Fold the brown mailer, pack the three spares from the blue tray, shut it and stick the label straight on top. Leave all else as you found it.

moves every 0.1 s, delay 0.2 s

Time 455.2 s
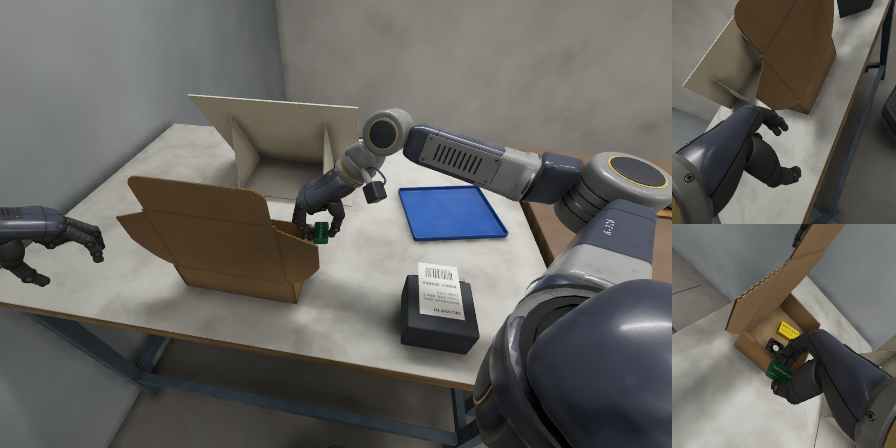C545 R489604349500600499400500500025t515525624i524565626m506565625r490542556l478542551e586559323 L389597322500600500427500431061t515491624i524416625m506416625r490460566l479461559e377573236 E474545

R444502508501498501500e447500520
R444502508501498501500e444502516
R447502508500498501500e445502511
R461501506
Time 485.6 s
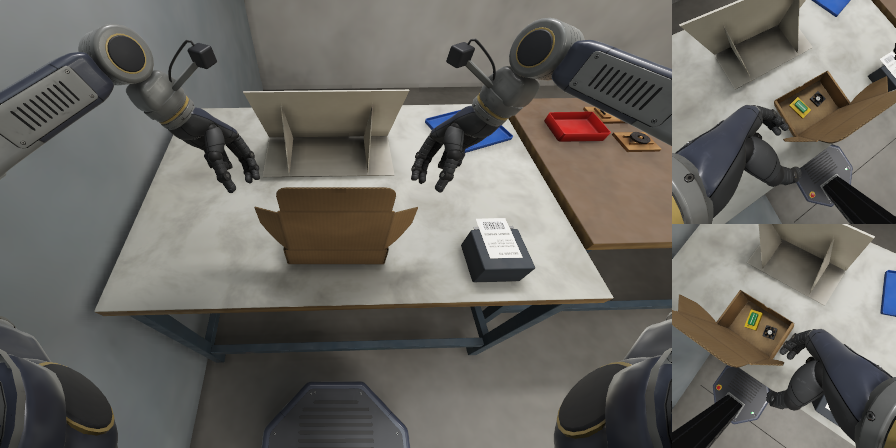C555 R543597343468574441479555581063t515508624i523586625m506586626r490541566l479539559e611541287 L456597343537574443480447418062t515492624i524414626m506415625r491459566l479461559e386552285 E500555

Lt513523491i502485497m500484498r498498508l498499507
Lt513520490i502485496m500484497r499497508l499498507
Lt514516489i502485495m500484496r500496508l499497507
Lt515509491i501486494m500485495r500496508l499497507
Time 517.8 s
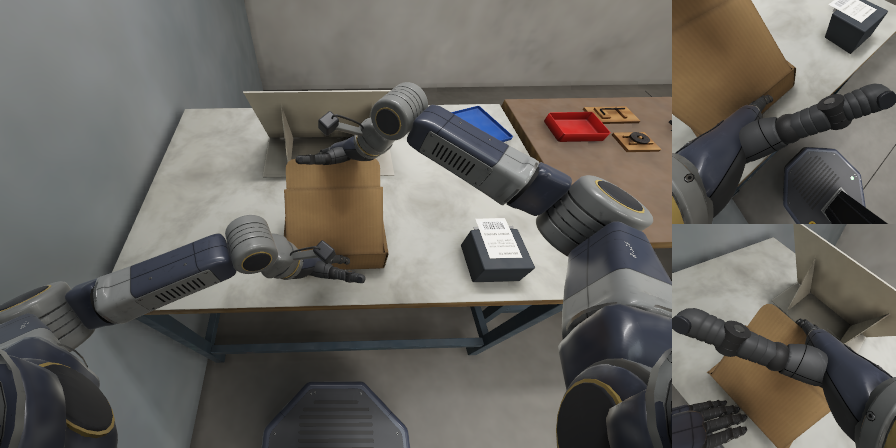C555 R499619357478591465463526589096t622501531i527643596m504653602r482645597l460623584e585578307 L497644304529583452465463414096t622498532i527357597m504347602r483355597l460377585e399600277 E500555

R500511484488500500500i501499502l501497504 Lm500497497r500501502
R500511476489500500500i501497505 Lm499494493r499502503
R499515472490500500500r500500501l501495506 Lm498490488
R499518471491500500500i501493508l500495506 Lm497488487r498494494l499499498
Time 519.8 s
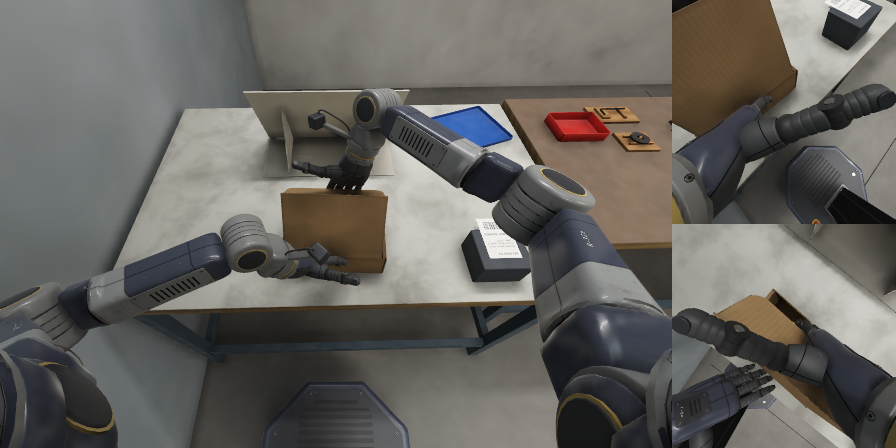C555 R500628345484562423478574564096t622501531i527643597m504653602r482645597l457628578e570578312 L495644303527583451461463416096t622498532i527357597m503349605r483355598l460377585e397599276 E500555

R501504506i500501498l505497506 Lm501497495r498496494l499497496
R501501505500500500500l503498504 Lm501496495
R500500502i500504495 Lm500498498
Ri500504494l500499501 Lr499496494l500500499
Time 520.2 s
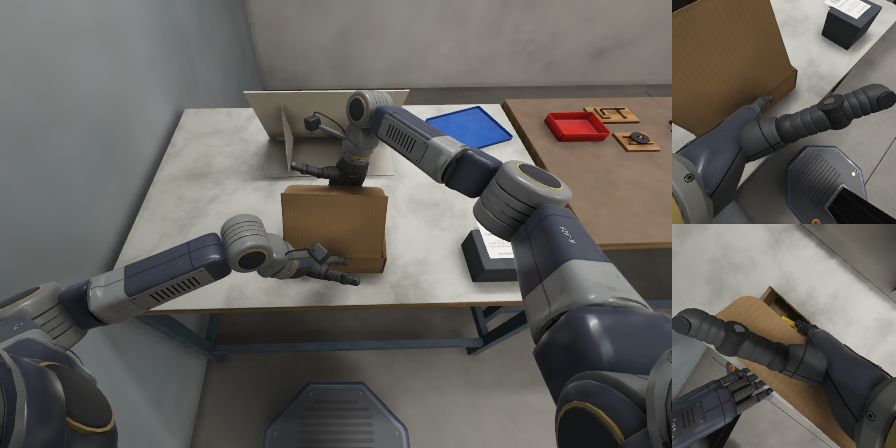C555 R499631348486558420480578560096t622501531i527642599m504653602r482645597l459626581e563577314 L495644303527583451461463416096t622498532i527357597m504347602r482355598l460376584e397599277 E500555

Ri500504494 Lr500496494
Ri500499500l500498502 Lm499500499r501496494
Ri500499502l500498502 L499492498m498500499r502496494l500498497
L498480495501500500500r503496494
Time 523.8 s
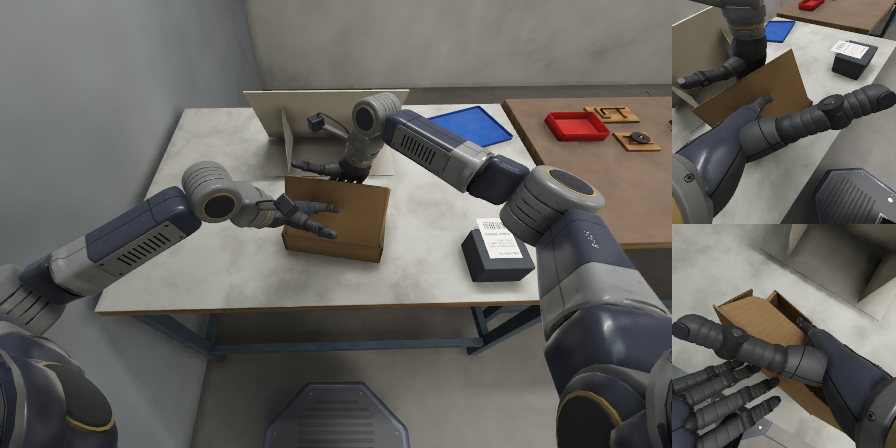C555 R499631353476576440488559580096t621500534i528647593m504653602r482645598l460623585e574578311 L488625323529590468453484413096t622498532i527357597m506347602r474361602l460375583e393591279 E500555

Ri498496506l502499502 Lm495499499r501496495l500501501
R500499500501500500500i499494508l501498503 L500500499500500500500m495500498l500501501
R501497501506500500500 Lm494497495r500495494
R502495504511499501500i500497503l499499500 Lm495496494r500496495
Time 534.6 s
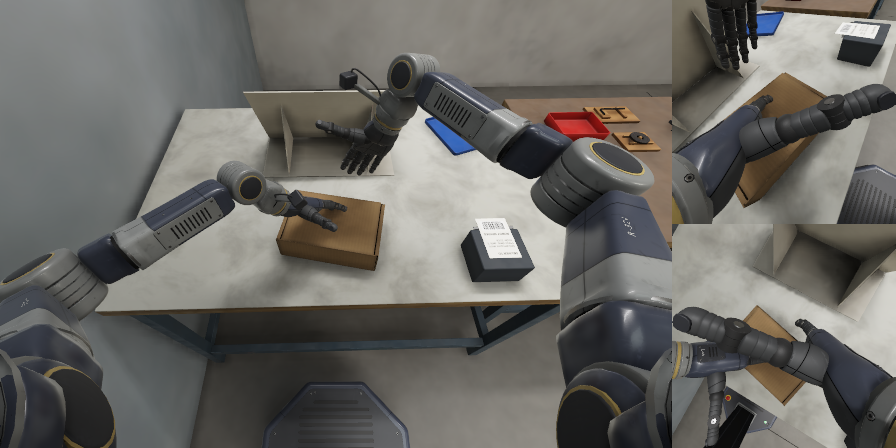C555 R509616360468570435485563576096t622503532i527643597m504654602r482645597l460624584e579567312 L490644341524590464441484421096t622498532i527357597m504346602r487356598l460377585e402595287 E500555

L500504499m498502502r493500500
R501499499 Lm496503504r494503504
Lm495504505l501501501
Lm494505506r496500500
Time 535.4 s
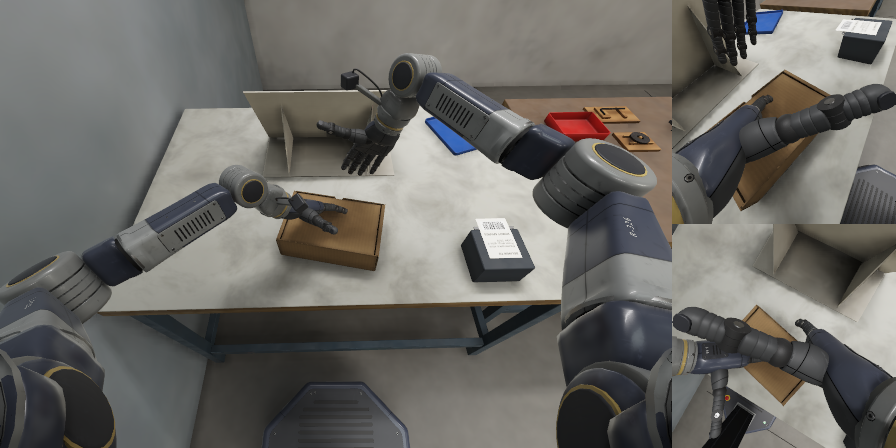C555 R510616359470571436484562576096t622503532i527643597m504654602r482645597l460623585e580567311 L490646340524590464441484421096t622498532i527357597m501348604r479351592l461378586e403596287 E500555

R546493479516481500500e544501472 L506473503505502498500m503496496r504505506e498489507
R549494477516480500500e543502467 L514477513514505495500m502497497r504505507
R549494478516479500500e540504463 L520483522520508492500
R549494478516479499500e536506460 L523486525523510491500
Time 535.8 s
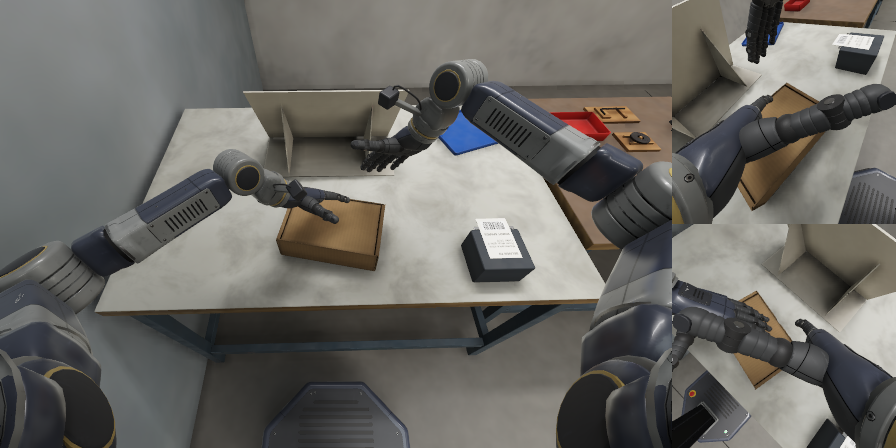C555 R529614352485584448463545582096t622503532i527643597m504654602r482645597l460623585e597568302 L492635342525592469439490421096t622498532i527357597m504347603r481353595l460377585e401592289 E500555

R549494478516480499500e533509455 L522488526525510491500r500501501
R548494478516480500500e528510453 L523489525525510490500
R548495477516479500500e523512451 L522489525524509490500
R549495477517479499500e518513450 L522489525524509490500
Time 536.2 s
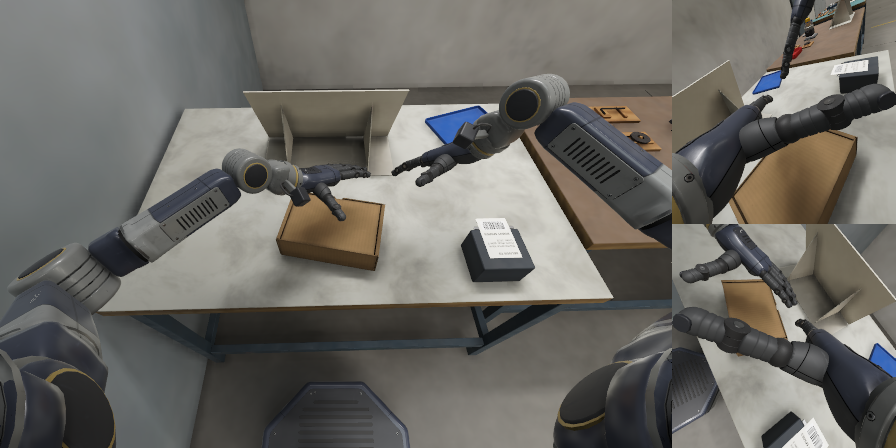C555 R551612343499595468439524575096t622503532i527643597m504654602r482645597l460623585e614571283 L502630355535594497429525434096t622498532i527357597m504347602r483355597l460377585e405595290 E500555

R545495480515482499500e512512455 L520491523523509491500
R531497486510487499500e506509469 L513494516517506494500
R517498492505492500500 L507497509510503497500
R506499496 L502498504
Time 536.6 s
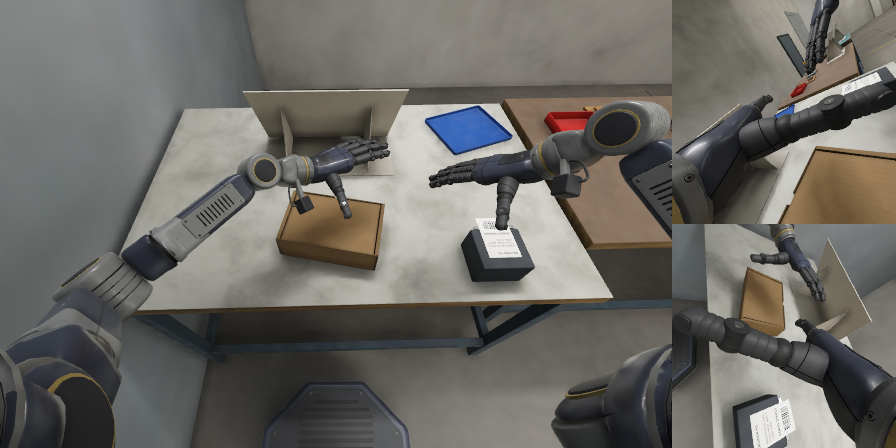C555 R571610336505600493420508559096t622503532i527643597m504654602r482645597l460623585e622576261 L512625367549584522427553458096t622498532i527357597m504347602r482355598l460377585e413602290 E500555

R500500498500499499500
R498499499500500499500
hold
hold
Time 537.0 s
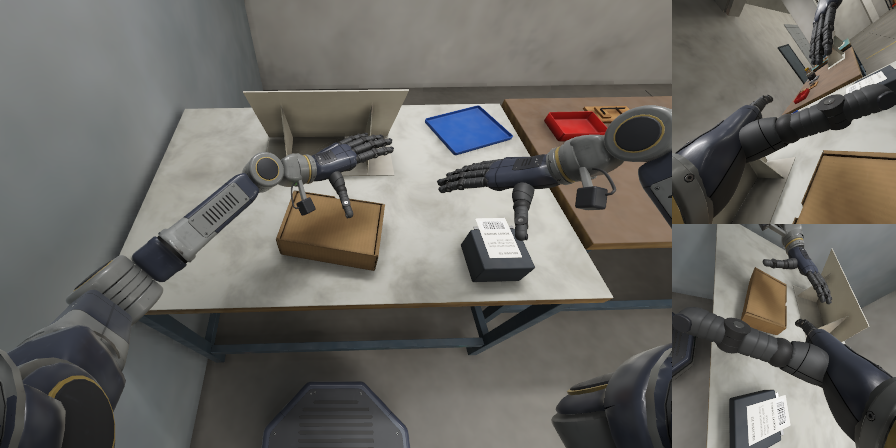C555 R574610334506600496417507555096t622503532i527643597m504654602r482645597l460623585e623578256 L513624369550582526427557462096t622498532i527357597m504347602r482355598l460377585e417604290 E500555

hold
R499500499 L499499498
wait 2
Lt499503506i499504505m501508508r500508508l501507507
Lt486514538i497529524m502540522r503559523l508551519
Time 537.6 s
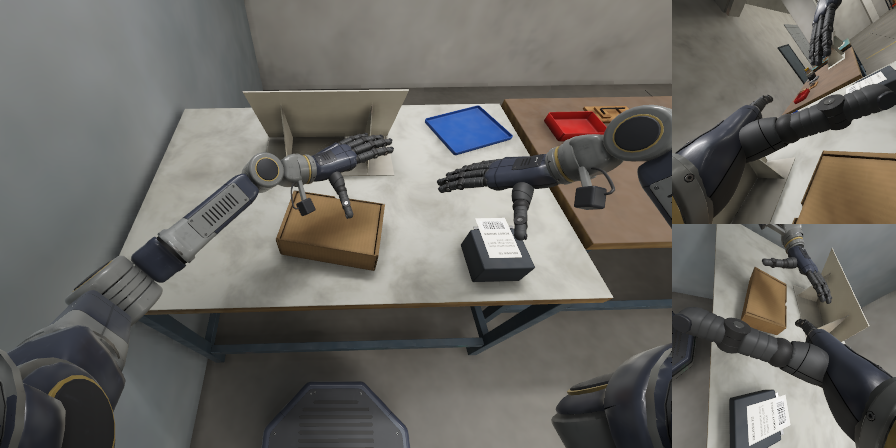C555 R574610334506600496417507555096t622503532i527643597m504654602r482645597l460623585e623578256 L513624369550582526427557462096t622498532i527357597m504347602r482355598l460377585e416604290 E500555

Lt463519564i497535526r506597497l517580496
Lt434516571i498527518m501533512r507589458l517571467
Lt410502554m501515503
Lt432495528i500506502l507505478
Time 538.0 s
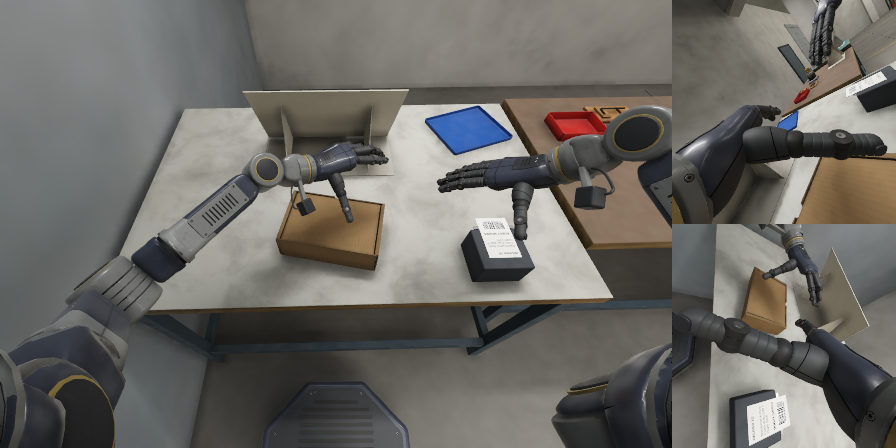C555 R574610334506600496417507555096t622503532i527643597m504654602r482645597l460623585e623578256 L513624369550582526427557462096t600515582i524385620m506383623r484437612l465448595e416604290 E500555

Lr500502492l501500492
Lr500500496
Lt493499500r500499497l500499497
Lr500499499
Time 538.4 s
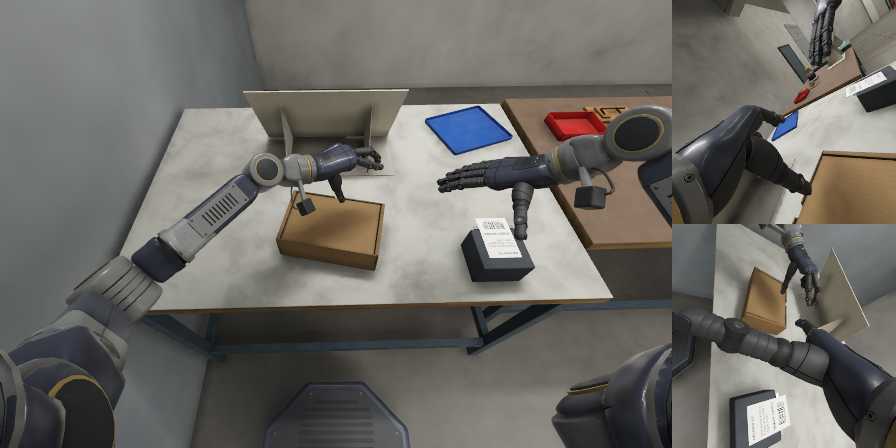C555 R574610334506600496417507555096t622503532i527643597m504654602r482645597l460623585e623578256 L513624369550582526427557462096t521513623i524398625m507394625r490461569l479461562e416604290 E500555

Lr500499499
B500500498
B501502488
R499499499 B501505473
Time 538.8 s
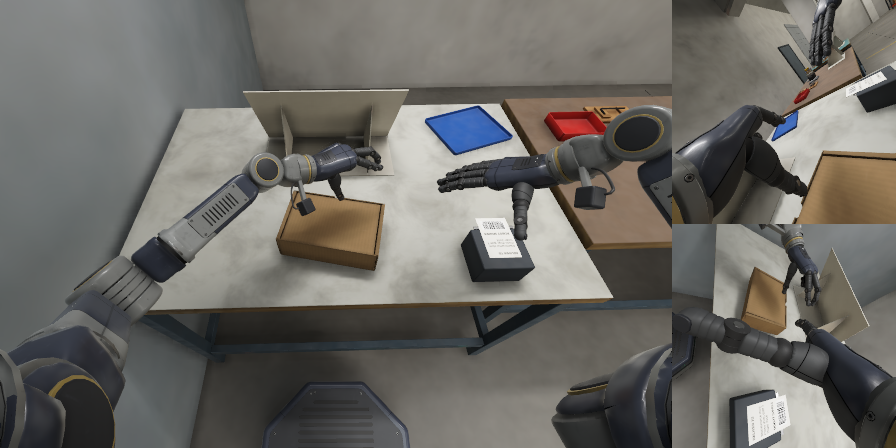C555 R574610334506600496417507555096t622503532i527643597m504654602r482645597l460623585e623578256 L513624369550582526427557462096t515513623i524399626m507394625r490460566l479461560e416604290 E500555

B502507458
B503509446
B504510437
B504511432
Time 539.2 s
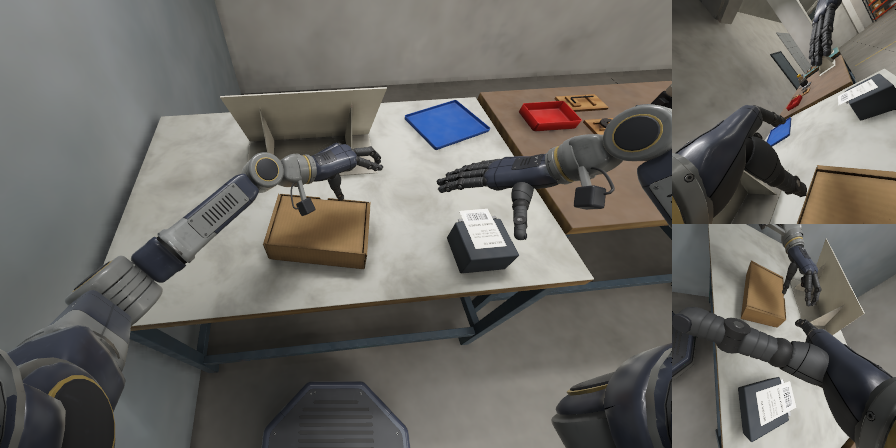C555 R574610335506600496417507555096t622503532i527643597m504654602r482645597l460623585e622578259 L513624369551582526427557462096t515513623i524399626m507394625r490459566l479461560e416604288 E500555

B504511431
B504510435
B503509442
B502507453
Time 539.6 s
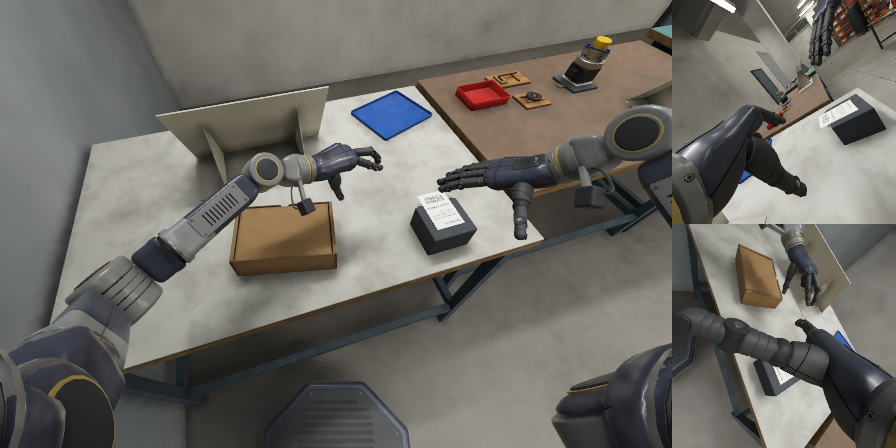C555 R574610335506600496417507555096t622503532i527643597m504654602r482645597l460623585e622578259 L513624369550582526427557462096t515513623i524399626m507394625r490459566l479461560e415604287 E500555

B502505466
B501503482
hold
hold
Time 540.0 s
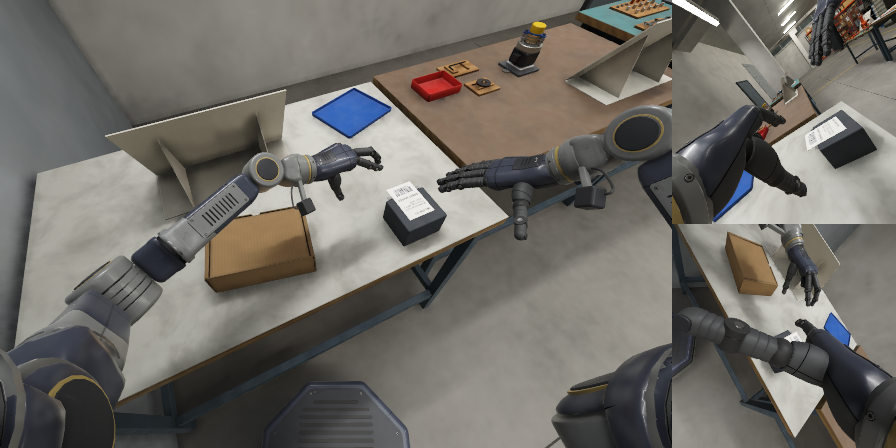C555 R574610335506600496417507555096t622503532i527643597m504654602r482645597l460623585e623578257 L513624369550582526427557462096t515513623i524399626m507394625r490459566l479461560e416604289 E500555

hold
hold
hold
hold
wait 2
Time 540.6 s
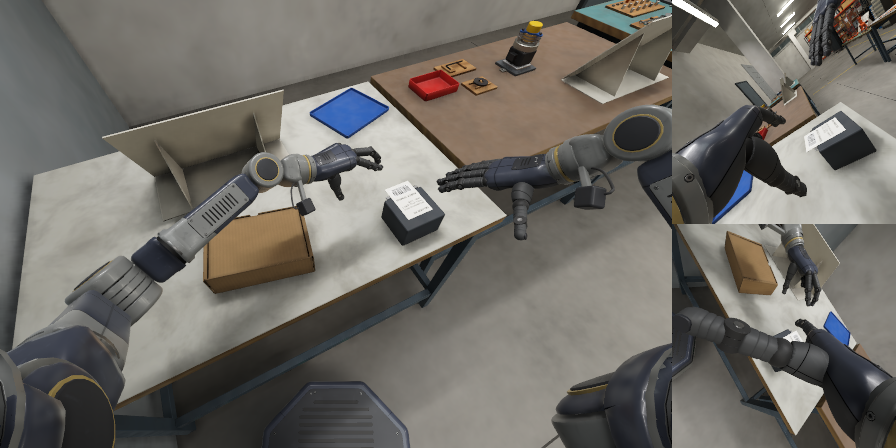C555 R574610335506600496417507555096t622502532i527643597m504654602r482645597l460623585e623578256 L513624369550582526427557462096t515513623i524399626m507394625r490459566l479461560e416604290 E500555

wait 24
L509516504502500496500t500487502i500504500m500507500
L519533509504501492500t500482502i500510500m500513500
L522540510505501491500t500484501m500513500
L520538509505500491500t500489500m500512500
L515530506504500493500t500488500i500506499m500512500
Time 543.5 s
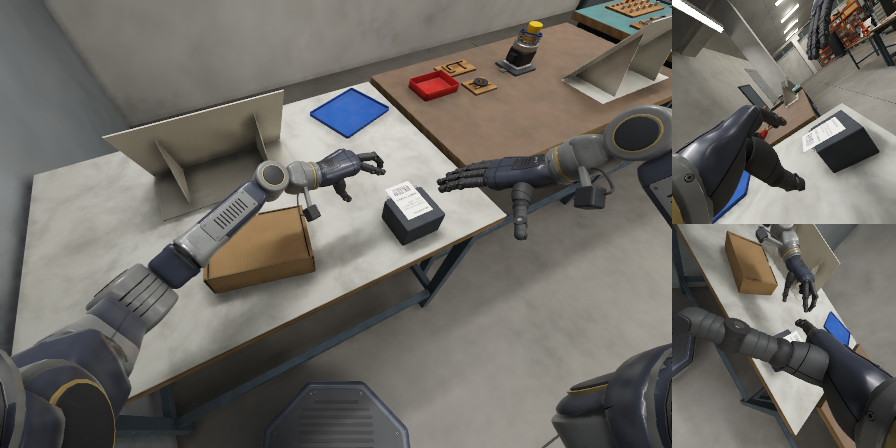C555 R574610335506600496417507555096t622502532i527643597m504654602r482645597l460623585e623578256 L518631371555578528430562464085t515502624i523404627m507400625r490459566l479461560e424610288 E500555

L509521503504500495500t500486500i500510500m500512500
L504513502503500496500t500487500i500511500m500512500
L502508501t500490500i500511500m500512500
L501503500501500499500t500498500i500511500m500507500
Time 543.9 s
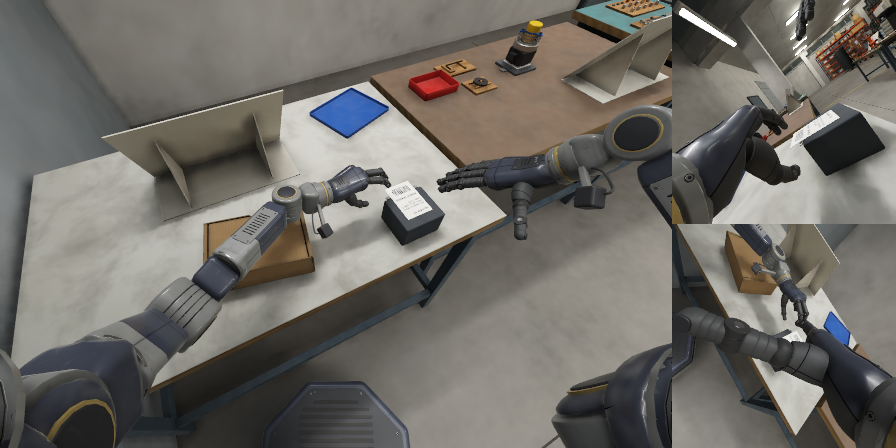C555 R574610334506600496417507555096t622502532i527643597m504654602r482645597l460623585e622578256 L525644374564570532437571468056t515486625i524414626m507416625r490459566l479461560e438616286 E500555

Lt500498500i500505500m500505500
Lt500499500i500506500m500503500
Lt500494499i500503499m500503499l500500499
Lt500499500i500503500m500501500l501500500
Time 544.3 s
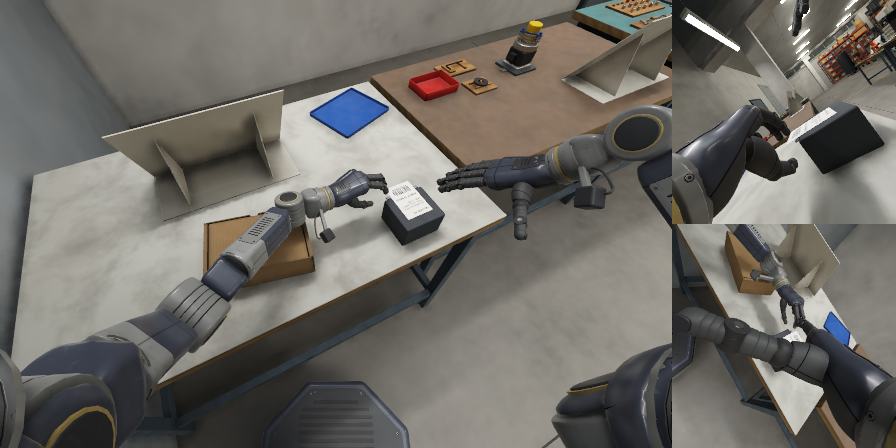C555 R574610334506600496417507555096t622502532i527643597m504654602r482645597l460623585e623578256 L526647375566568533439573470037t515479625i524427626m507427625r490459566l479461560e441616286 E500555

Li500501500
hold
L499499500
hold
hold
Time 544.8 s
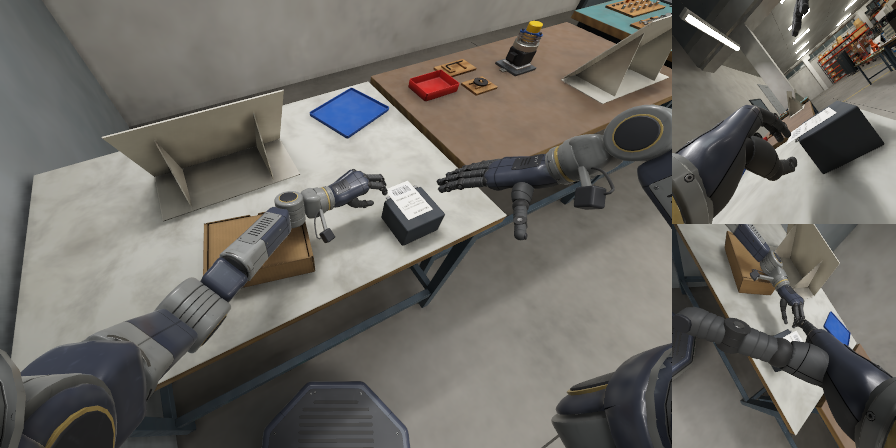C555 R574610335506600496417507555096t622502532i527643597m504654602r482645597l460623585e623578256 L526647375565568533439573470032t515477625i524430626m507429625r490459566l479461560e441616286 E500555

hold
L506499503
L514500507
L517500508
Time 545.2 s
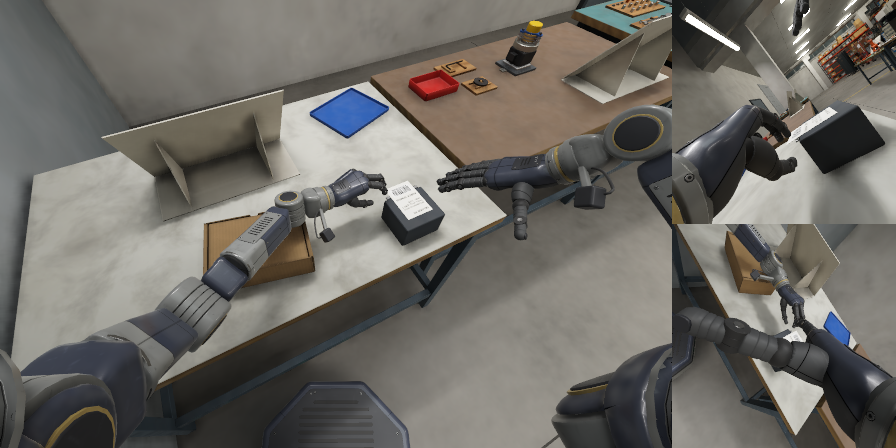C555 R574610335506600496417507555096t622502532i527643597m504654602r482645597l460623585e623578256 L526647376565568533439573470032t515477625i524430626m507429625r490459566l479461560e442616286 E500555

L515500507
L512500506
L510500505
L508499504
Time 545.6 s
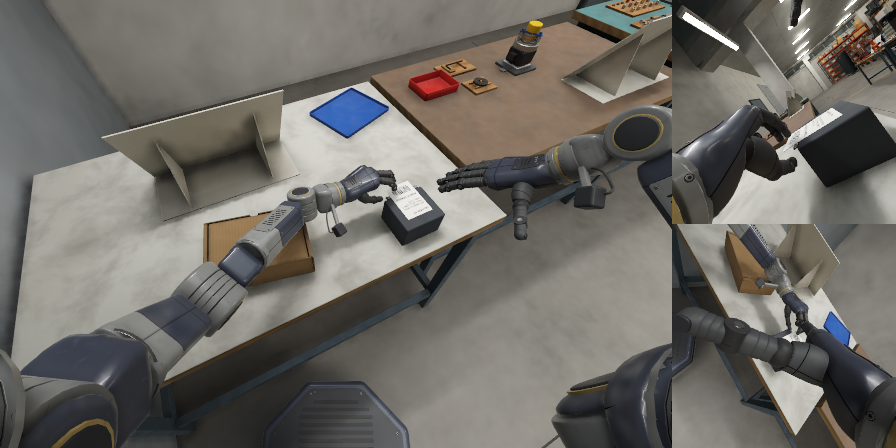C555 R574610334506600496417507555096t622502532i527643597m504654602r482645597l460623585e622578256 L533647379566568532439573470032t515477625i524430626m507429625r490459566l479461560e448612291 E500555

L507499502
L504498500
hold
hold
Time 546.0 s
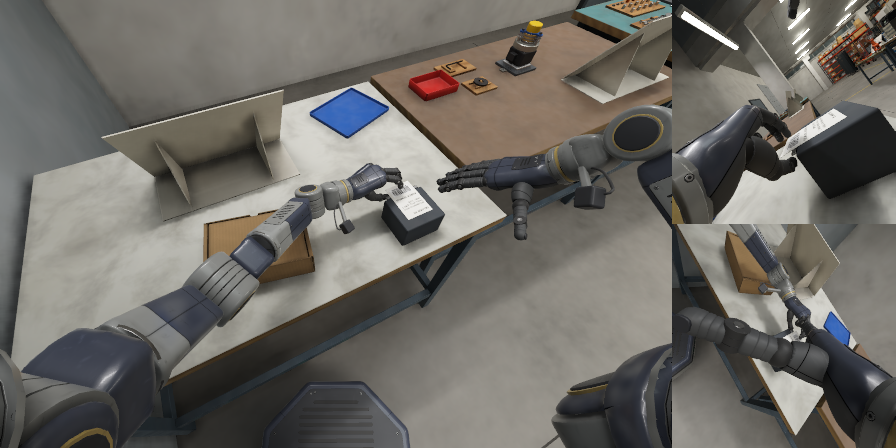C555 R574610334506600496417507555096t622502532i527643597m504654602r482645597l460623585e622578256 L537648381566568532439573470032t515477625i524430626m507429625r490459566l479461560e453609294 E500555

hold
Rl500501498 L499499499t500494500i500506500m500505500
hold
Rl500500499 Li500506500m500505500
Rl500499501 Lt500495500i500506500m500505500
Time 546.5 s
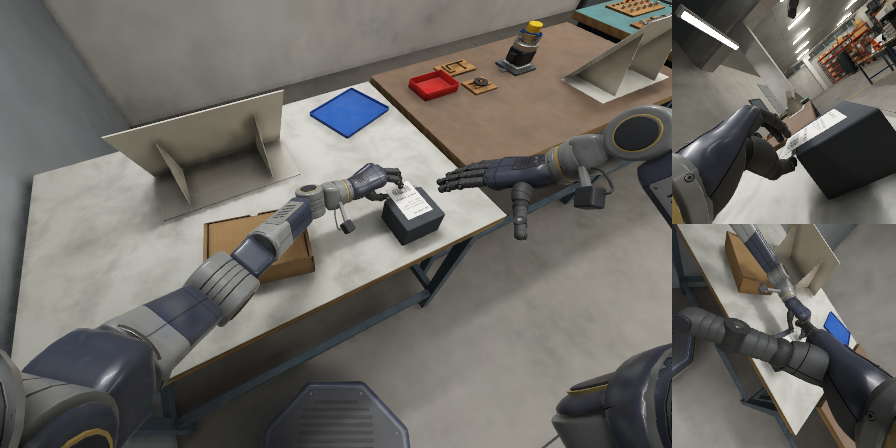C555 R574610334506600496417507555096t622502532i527643597m504654602r482645597l460624584e622578256 L537648381565568533439573470024t515473625i524434626m507433625r490459566l479461560e454609294 E500555

Lt500496500i500506500m500505500
Lt500496500i500506500m500505500
Lt500495500i500506500m500505500
Lt500495500i500506500m500505500
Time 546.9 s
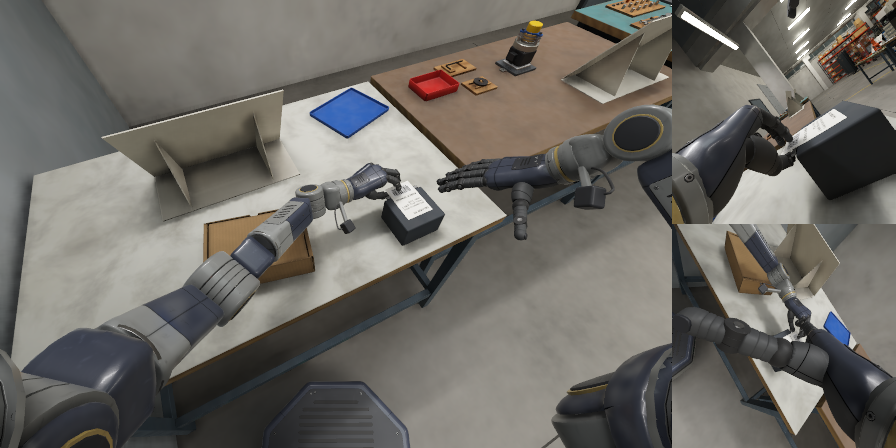C555 R574610334506600496417507555096t622502532i527643597m504654602r482645597l460623585e622578256 L537647381565568533439573470014t515468625i524440626m507438625r490459566l479461560e454609294 E500555

Lt500495500i500506500m500505500
Lt500495500i500505500m500505500
Lt500495500i500501499m500505500
Lt500494500i500501499m500505500
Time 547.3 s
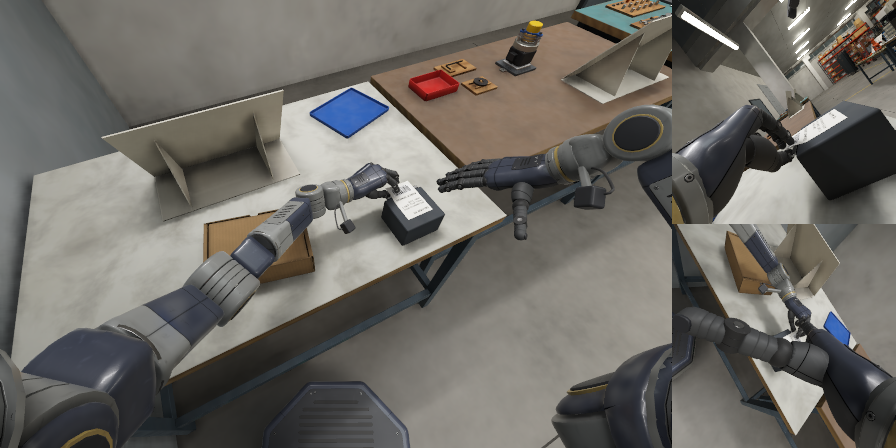C555 R574610334506600496417507555096t622502532i527643597m504654602r482645597l460623585e622578256 L537647381566568533439573470003t515463625i524446626m507444625r490459566l479461560e454609294 E500555

Lt500495498i499507498m499502499
Lt501489495i498508497m499503497r500500497l500500498
Lt502485493i497510496m499505496
Lt502486495r500500497l500500497
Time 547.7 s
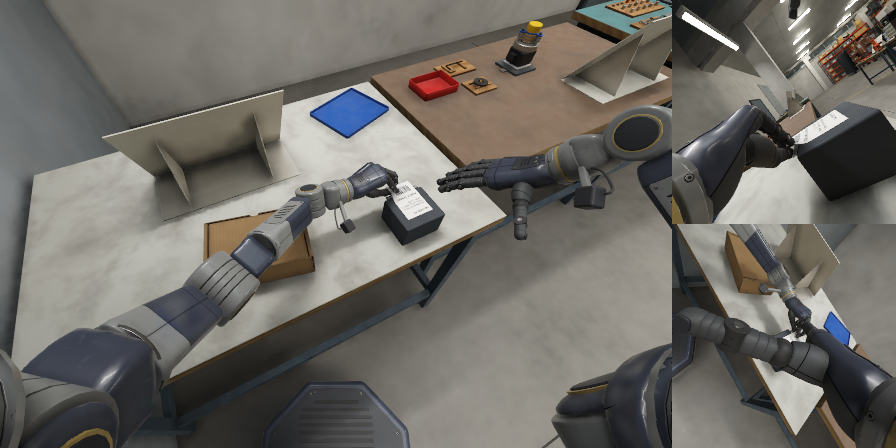C555 R574610335506600496417507555096t622502532i527643597m504654602r482645597l460623585e623578256 L538647382566568533439573470000t515461625i524447626m506447626r490459566l479461559e454609294 E500555

L498498497t502488495r500500497l501500497
L499493495501500498500r500500497
L499488494502500497500t502489496r500500497l500500498e493504497
L500485493502500496500m500506497r500500497l500500498
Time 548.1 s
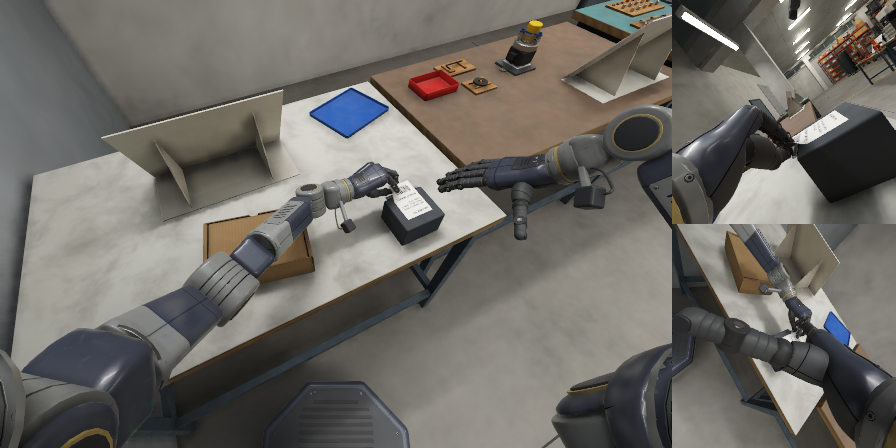C555 R574610334506600496417507555096t622502532i527643597m504654602r482645597l460623585e622578256 L538646381566568533439574470000t515458624i524448626m506447625r490460562l479461556e453609294 E500555

L501484491502500496500l500500498
L501482491502500496500r500499497l500499498
L501480493502500496500
L502479493502500495500
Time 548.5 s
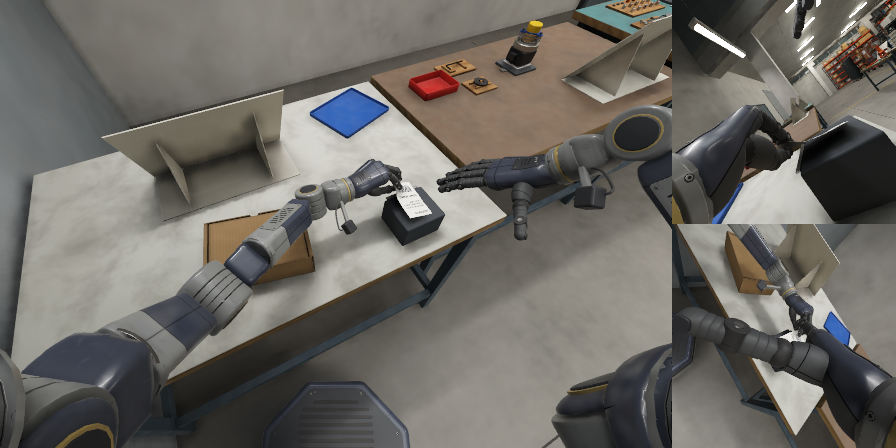C555 R574610334506600496417507555096t622502532i527643597m504654602r482645597l460623585e623578256 L539640379569563535444578472000t515459624i523449626m507447624r490460559l479460553e451612292 E500555

L502476493502500495500r499499499l500499499
L501472494502500495500
L495470494502501495500e489501499
L486470495501501496500r500498499l500499499
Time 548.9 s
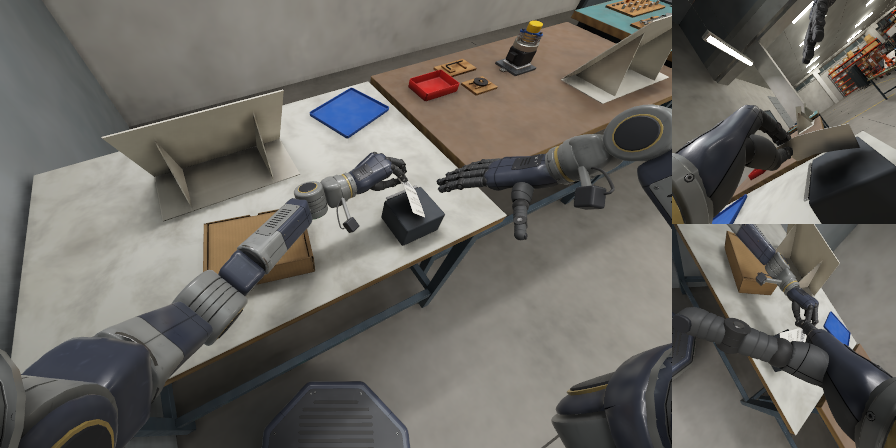C555 R574610334506600496417507555096t622502532i527643597m504654602r482645597l460623585e622578256 L540629376574556537450583474000t515459624i523449626m507447624r490458557l478459552e448615288 E500555

L473477494499502497500
L460491490496503498500
L452500488495503498500
L451502488495503498500e474504485
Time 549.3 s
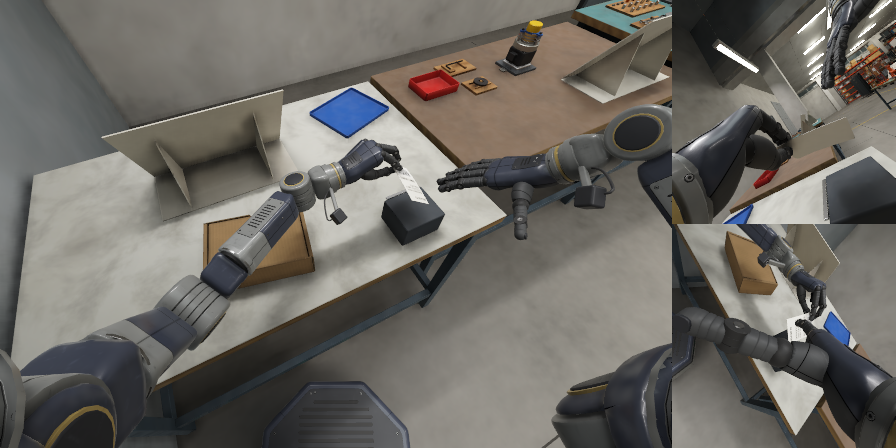C555 R574610334506600496417507555096t622502532i527643597m504654602r482645597l460623585e622578256 L532619374577553535453585475000t515459624i523449626m507447624r490457556l478458551e441615287 E500555

R490503502500497500500 L451502488495504498500e475502486
R474509509500491500500 L450502488495504498500e478502486
R462513514500486500500 L450503488495504498500e481502487
R458514515500485500500 L450503488495504499500e482500488
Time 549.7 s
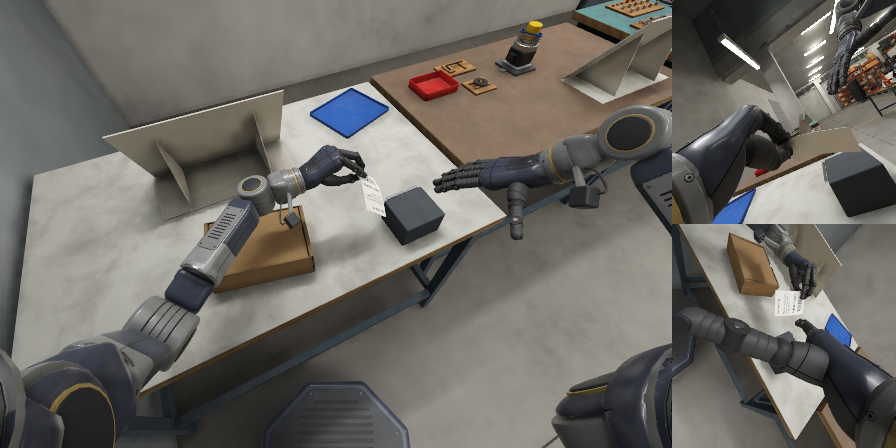C555 R569612337506600496414507550096t622502532i527643597m504654602r482645597l460623585e621578261 L508621368580553527454584470000t515459624i523449626m507447624r490457556l478458551e427618278 E500555

R458514514501486500500 L450503488495504499500e483499490
R459514514501486500500 L450502487495504498500e484497492
R460515513501485500500 L450502487495504498500
R460515513500485500500 L451503488495504498500
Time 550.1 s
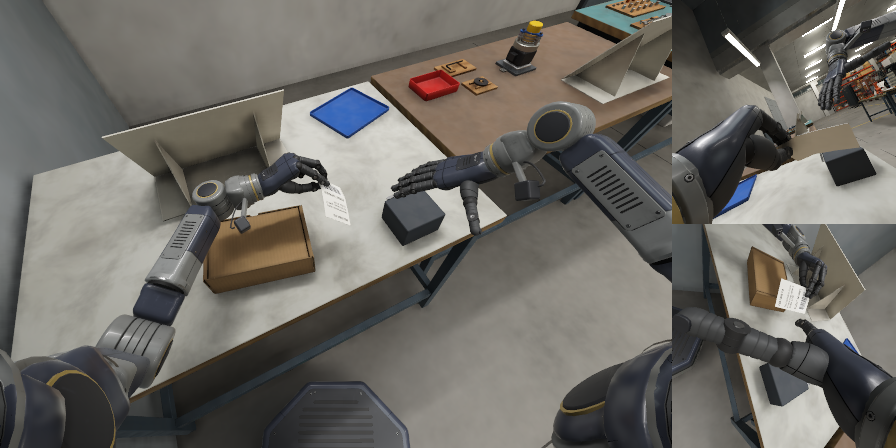C555 R553618342507600497405507532096t622502532i527643597m504654602r482645597l460623585e617579273 L489622363582553520454583467000t515459624i523449626m507447624r490457556l478458551e422619273 E500555

R461516514500486500500 L451503488495504499500
R461518514501487500500e472502532 L450502488495504499500
R462519513501487500500e470502530 L450502488495504498500
R463520513501486500500e466503528 L451502488495504498500t501489496i499507497e481486505
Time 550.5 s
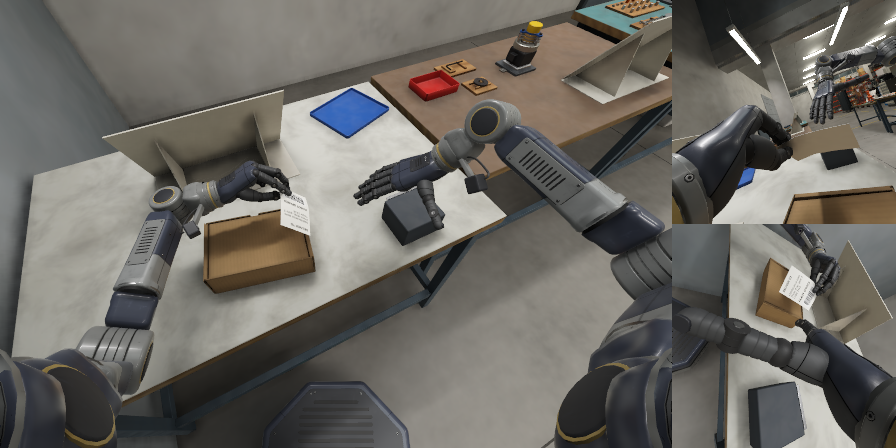C555 R534627350507600499401507508096t622502532i527643597m504654602r482645597l460623585e603581291 L465623357585552510455581462000t515459624i523449626m507447624r490457556l478458551e414617269 E500555

R466519512501487501500e466503525 L461506490496504499500e485486507
R470517510500489501500 L478513494
R477513508500492500500 L491514498499501500500
R485508505501495500500 L497511498
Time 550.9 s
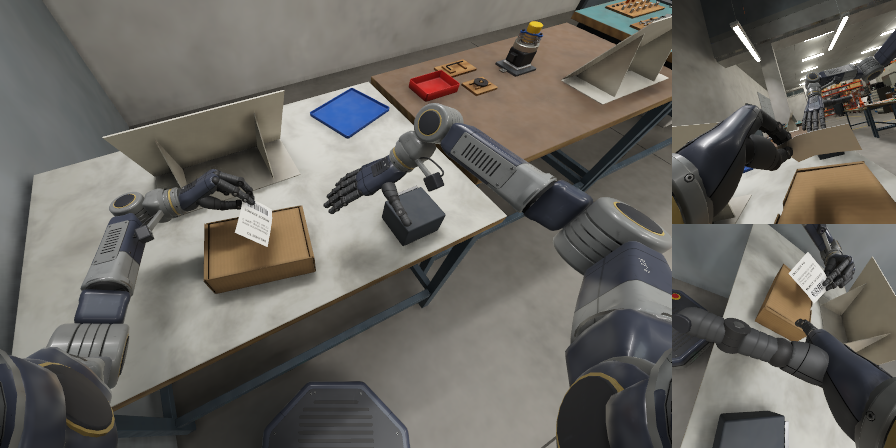C555 R520634355507600500401507490096t622502532i527643597m504654602r482645597l460623585e592582300 L449626353586551504455580460000t515459624i524449625m507447624r490457556l478458551e409613270 E500555

R492504502501497501500 L499506498
hold
L501499499
hold
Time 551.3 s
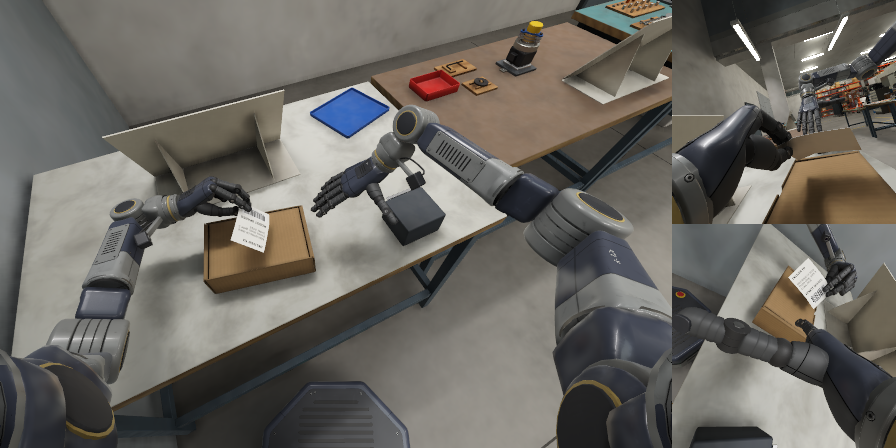C555 R514638357507600501402507482096t622502532i527643597m504654602r482645597l460623585e584583305 L448630352586551503455579459000t515459624i524449625m507447624r490457556l478458551e409613271 E500555

hold
hold
hold
R502500499 L502499499
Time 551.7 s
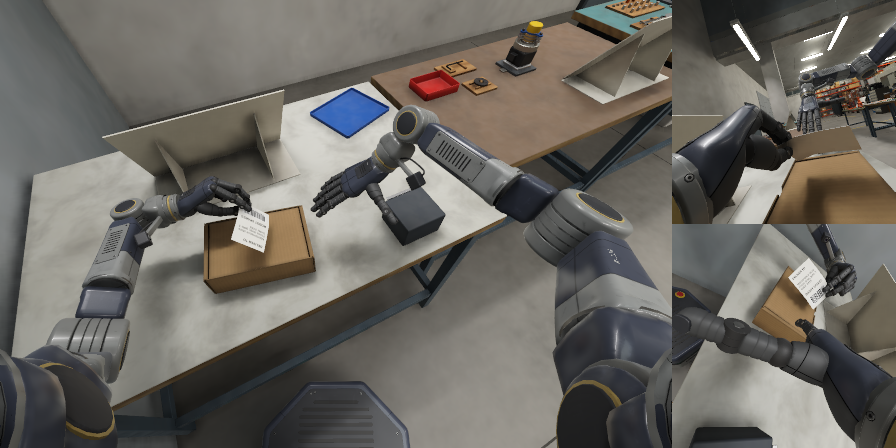C555 R514638357507600501402507483096t622502532i527643597m504654602r482645597l460623585e583583305 L448630353586551503454579459000t515459624i524449625m507447624r490457556l478458551e409613271 E500555

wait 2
R501499499
hold
R498499497 L501500498500499500500
R483503487 L503504497502494502500
